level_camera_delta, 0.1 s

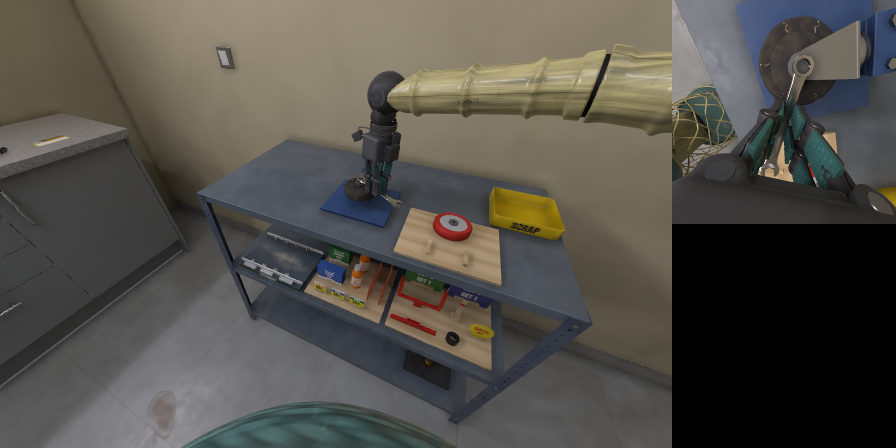R 111 353 585, 0 100 0, 83 0 56, 13. Camera 467, 0 64 77, 100 0 0

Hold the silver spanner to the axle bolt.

R500502500500500500488
